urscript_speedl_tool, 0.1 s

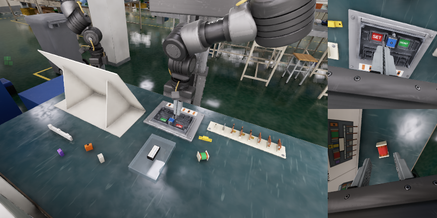R -329 423 808, 0 100 0, 3 0 100, 46. L 69 414 504, 1 100 1, -88 1 47, 2. Base. Camera 502, 2 62 78, 100 -3 0

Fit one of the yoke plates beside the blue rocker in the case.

speedl(in_tool([0.000, 0.000, 0.000, 0.00, 0.00, 0.00]), a=5) # right
rq_move(148) # right
speedl(in_tool([-0.001, 0.001, 0.008, 0.00, 0.00, 0.00]), a=5) # left
rq_move(255) # left
set_base([0.000, 0.000, 0.00])
